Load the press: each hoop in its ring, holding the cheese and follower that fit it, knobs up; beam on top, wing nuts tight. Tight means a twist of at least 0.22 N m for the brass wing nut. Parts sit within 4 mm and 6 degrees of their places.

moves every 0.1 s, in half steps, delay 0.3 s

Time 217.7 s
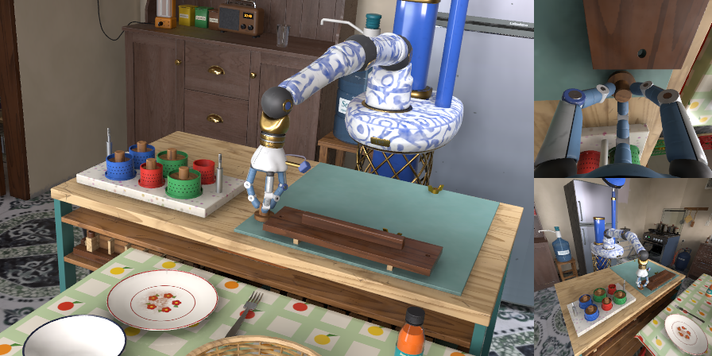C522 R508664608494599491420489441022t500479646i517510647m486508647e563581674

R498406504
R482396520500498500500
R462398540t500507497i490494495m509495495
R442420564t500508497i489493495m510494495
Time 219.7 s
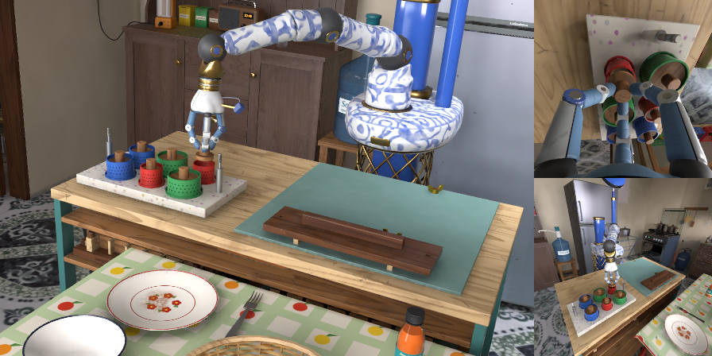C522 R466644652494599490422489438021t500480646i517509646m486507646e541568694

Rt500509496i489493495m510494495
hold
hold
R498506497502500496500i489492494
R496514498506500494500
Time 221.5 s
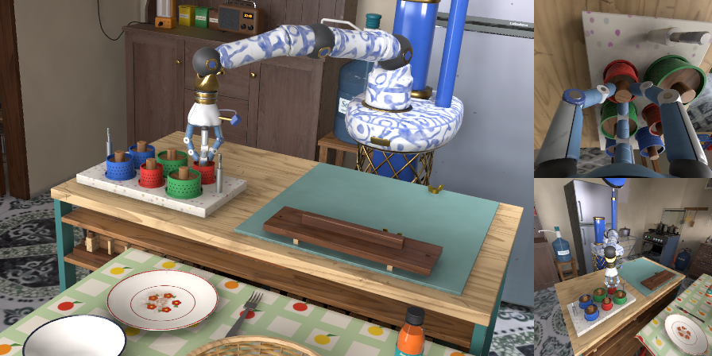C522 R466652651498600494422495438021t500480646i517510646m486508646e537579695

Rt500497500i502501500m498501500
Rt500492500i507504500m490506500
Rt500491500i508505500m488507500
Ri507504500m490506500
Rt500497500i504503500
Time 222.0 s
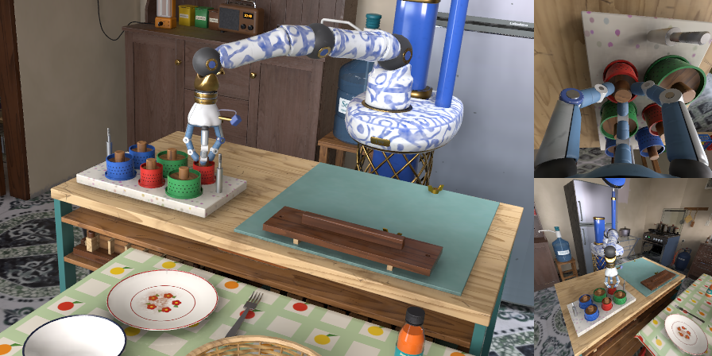C522 R466652651498600494422495438026t500477646i519511646m484509647e537579695

hold
hold
hold
hold
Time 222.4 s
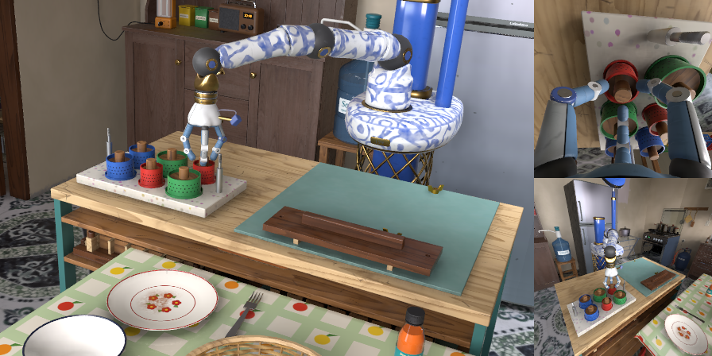C522 R466652651498600494422495438046t500468646i527515646m473515647e537579695

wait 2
R500488500
R500466500
R503440501500498500500
R503418498498494501500
R522418483497492502500
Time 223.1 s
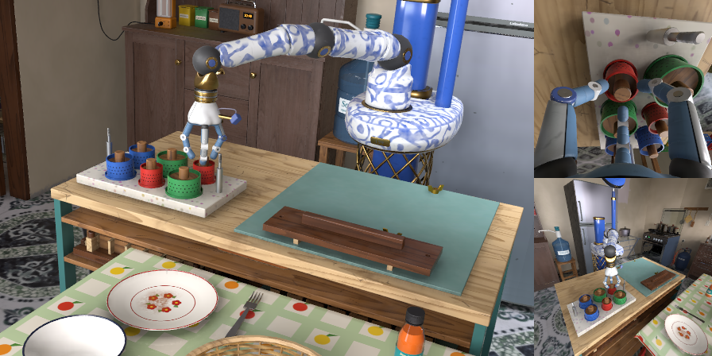C522 R466650651498600494422495438047t500468646i527516646m473516647e537578695

R554432459495490503500e558426471
R580460436495488503500e576432459
R591492427495488503500
R594516425496488505500
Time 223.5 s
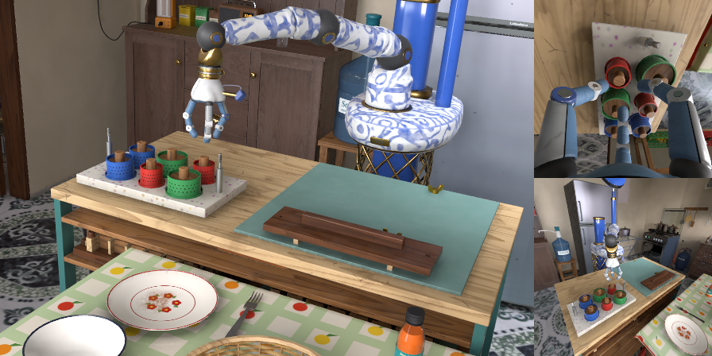C522 R469634649497600492425492435047t500468646i527516646m472516647e539569696

R596524424496488505500
R597524422495488503500
R596526423495488503500
R596526423496486505500
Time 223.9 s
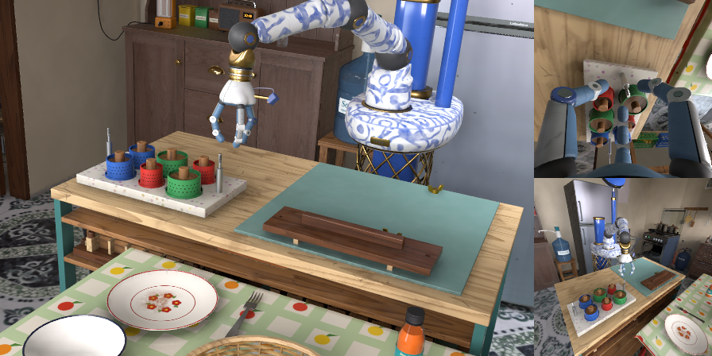C522 R489633632494599488431487428047t500468646i527516646m472516647e556557687

R596524423496488505500
R594524425495488503500e556512472
R593524423495488503500
R594526422496488505500
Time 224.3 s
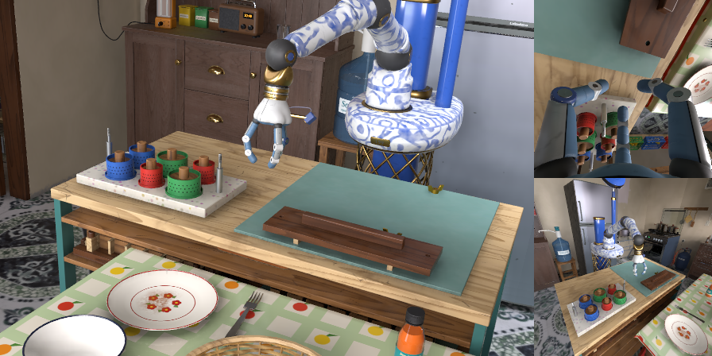C522 R511639615492598484439483422047t500468646i527516646m472516647e570554680

R594526425496488505500
R592524426494488506500
R589522428494488506500
R579520435495490503500
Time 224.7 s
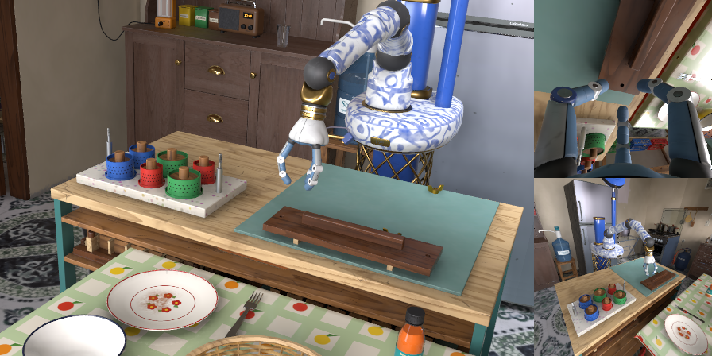C522 R532644598491598480447478418047t500468646i527516646m472516647e582558674

R567518445497492502500
R550514459497494502500
R536510471497494502500
R522506483
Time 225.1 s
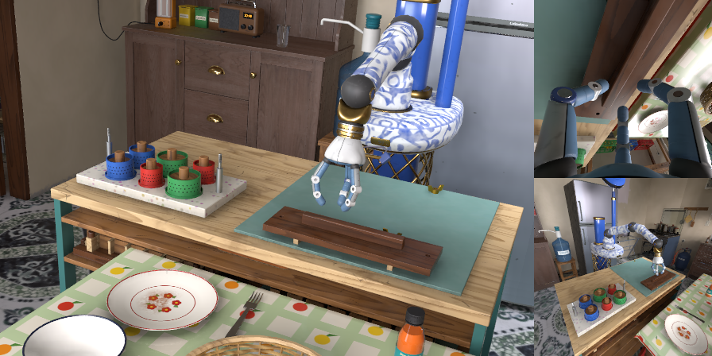C522 R550649583489597477455474415048t500468646i527516646m472516647e590567669

R512502492
hold
R500500500
hold
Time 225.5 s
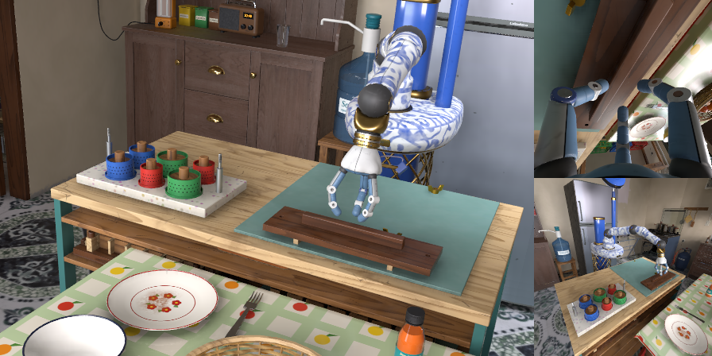C522 R557651577488596475458473413048t500468646i527516646m472516647e593573667

hold
R500498500
hold
R500500500
R498510501
R496528501501498502500
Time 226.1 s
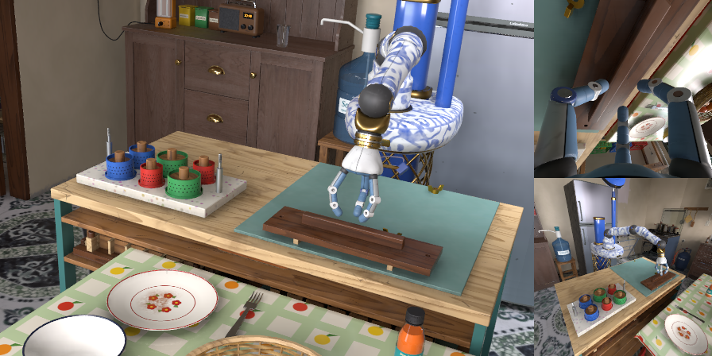C522 R558651577488596475458472414048t500468646i527516646m472516647e593573667

R496538501
R497536499
R500524500
hold
